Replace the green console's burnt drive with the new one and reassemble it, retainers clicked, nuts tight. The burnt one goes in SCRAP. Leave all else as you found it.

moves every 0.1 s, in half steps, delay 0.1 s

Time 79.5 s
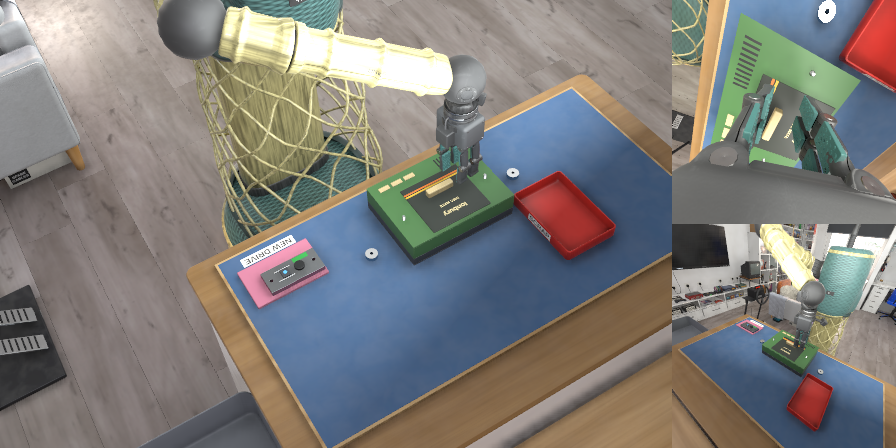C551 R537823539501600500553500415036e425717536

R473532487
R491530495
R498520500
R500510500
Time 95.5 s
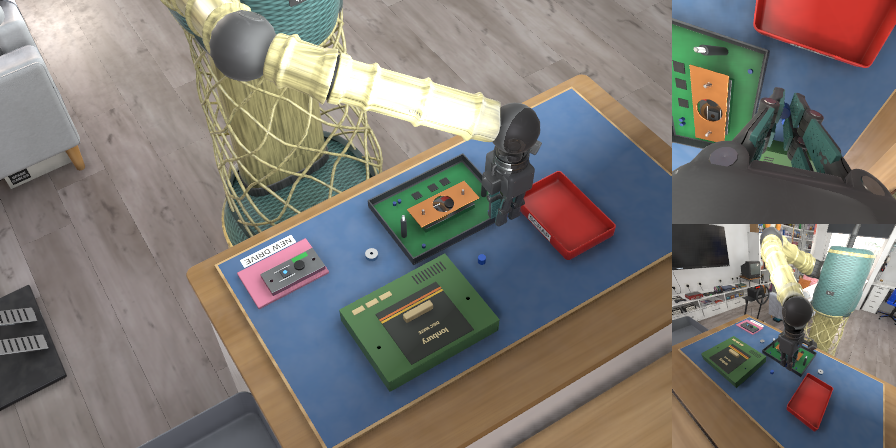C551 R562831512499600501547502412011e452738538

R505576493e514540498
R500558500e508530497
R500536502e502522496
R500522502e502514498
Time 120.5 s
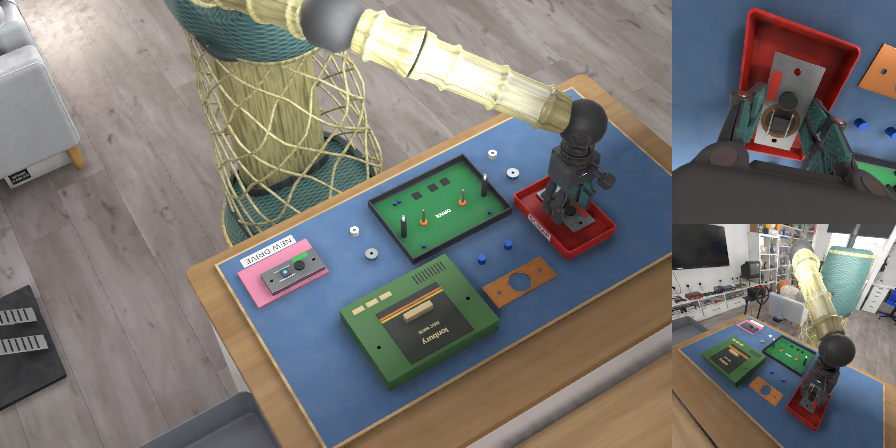C551 R593840526500600501412500453053e486741560

R500508500
R500510500
R500510500
R500510500
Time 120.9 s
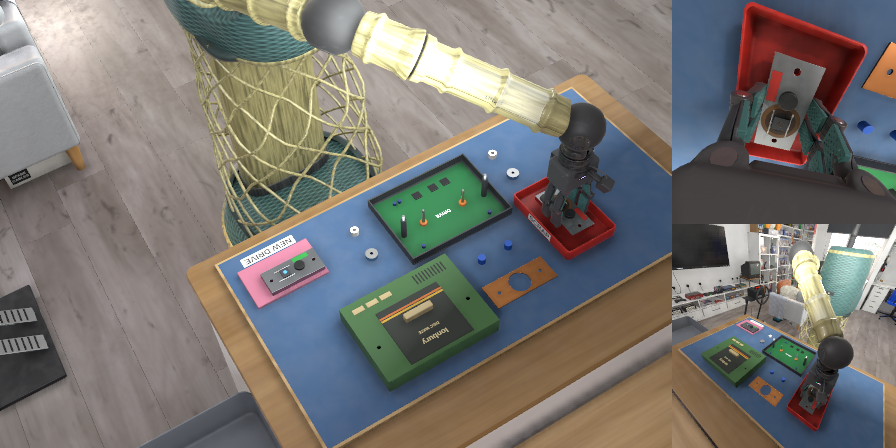C551 R593843526500600500412500453053e486742560

R500510500
R498510502
R498510502
R500510500
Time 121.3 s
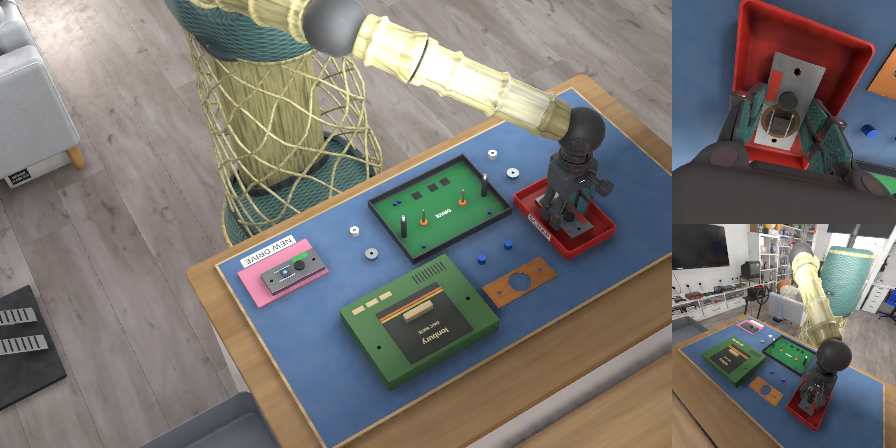C551 R593845526500600500412500453053e487743560

hold
R500504500500502500500
hold
R500502500500500500500
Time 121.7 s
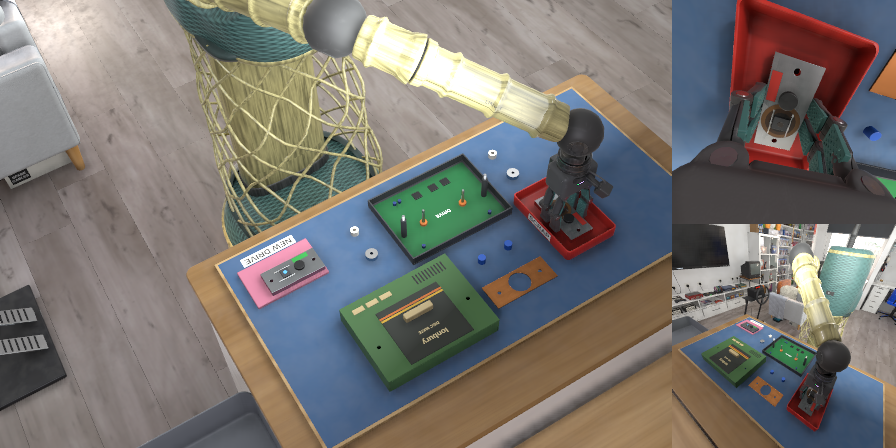C551 R593846526500600500412500453053e487744560

R500500500
hold
hold
hold
R500500500500500500516
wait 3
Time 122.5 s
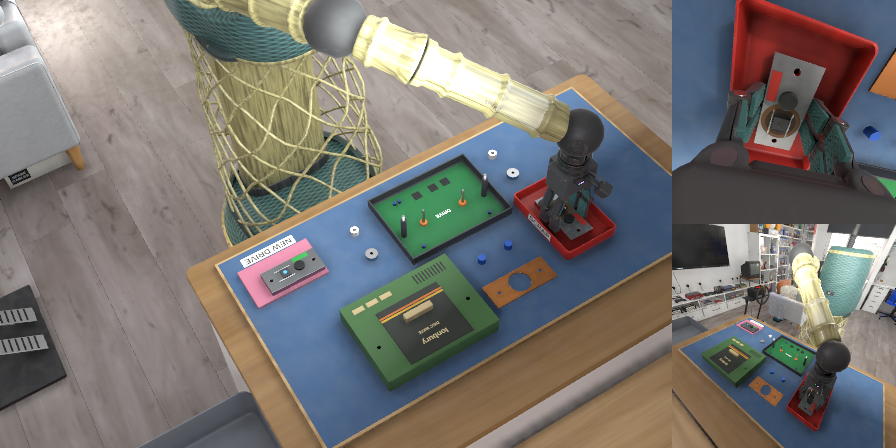C551 R593846526500600500412500453070e487744560

hold
R500486502500496500500
R500468502500490500500
R494440499500482500500
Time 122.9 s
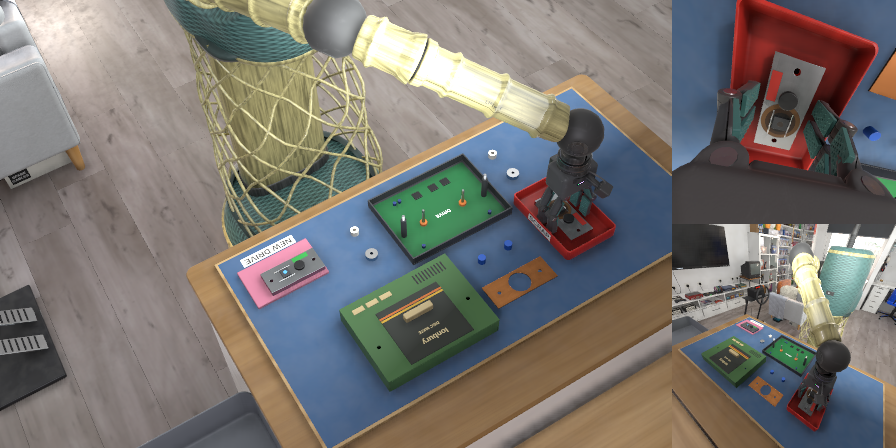C551 R593844526500600500413500451070e486741560

R486416498500474500500
R464412494500470500500e454438481
R437426491500470500500
R411450482502470500500
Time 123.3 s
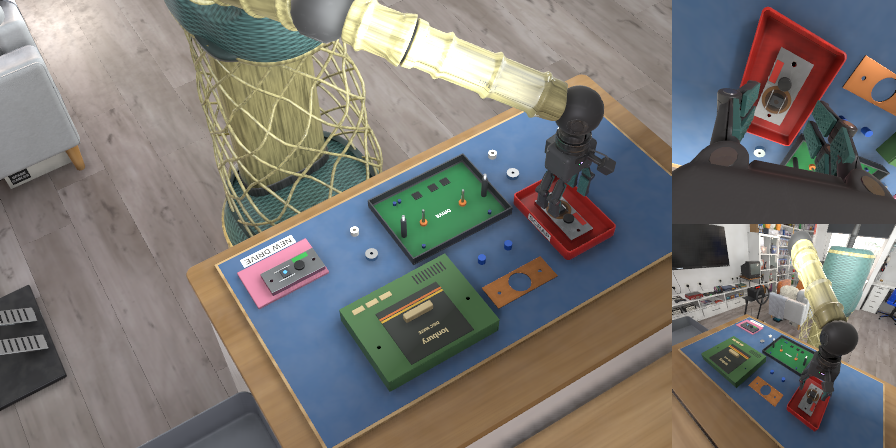C551 R588828526500600499424500435070e476728556

R399472482502468500500
R393490484502468502500e402460457
R391496482502468502500e400470456
R392500480502468500500e400474460
